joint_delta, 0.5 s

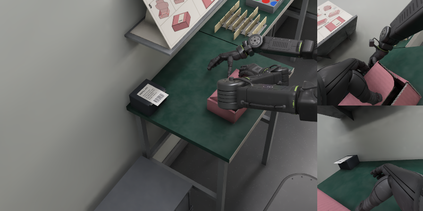R joints 27 15 -23 60 83 -42 -7, 604 -80 862, -4 82 -57, 100 7 3, 81, tips 12 -8 104, 18 89 104, 3 90 105, -11 90 102, -23 87 86. L joints 74 13 -118 112 4 -79 109, 448 -63 924, 33 -10 -94, -90 27 -35, 55, tips 13 -4 104, 18 -72 105, 3 -71 105, -10 -69 102, -22 -69 93. Torso joints 812. Base. Camera -74 1103 2234, 43 -49 -76, -80 -60 -8

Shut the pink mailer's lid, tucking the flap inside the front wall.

R499500500500500501500500t501496498i500500500m500499500r500500500l500501499 L499500505472515530488482t500491500i500504500m500501500r500502500l499500499
